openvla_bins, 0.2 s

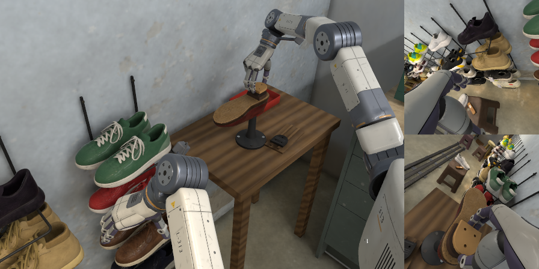R 198 -175 1313, 2 79 62, -73 44 -53, 53, tips 15 13 124, 24 81 125, 6 81 125, -10 42 56, -22 41 51. L -135 207 787, 1 78 62, 99 7 -10, 96, tips 15 12 123, 21 -106 124, 4 -106 125, -13 -107 122, -28 -104 102. Base. Camera 917, -1 -78 -62

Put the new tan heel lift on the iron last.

128 133 132 128 128 128 101 128 128 128 128 128 128 128 128 128 128 128 128 128 128 128 128 128 128 128 128 128 255 128 128 128 128 128 128 128 128 128 128 128 128 128 128 128 128 128 128
